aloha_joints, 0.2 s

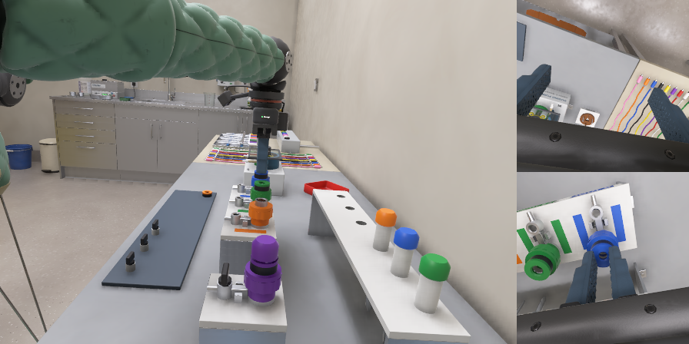R joints 100 40 -95 98 -82 90 -114, 804 -152 176, 1 0 -100, 14 99 0, 15. L joints -9 119 27 121 -57 89 -140, 555 417 368, 0 0 -100, 0 100 0, 110. Torso joints 572. Base. Camera 701 -782 335, 15 95 -26, 99 -13 7
[-0.150, 2.071, 0.474, 2.109, -1.001, 1.551, -2.450, 1.00, 1.747, 0.693, -1.650, 1.716, -1.440, 1.579, -1.986, 0.14, 0.572, 0.000, 0.000, 0.000]

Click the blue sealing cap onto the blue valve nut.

[-0.155, 2.076, 0.477, 2.103, -0.998, 1.550, -2.453, 1.00, 1.727, 0.691, -1.660, 1.713, -1.452, 1.562, -1.989, 0.14, 0.570, 0.000, 0.000, 0.000]
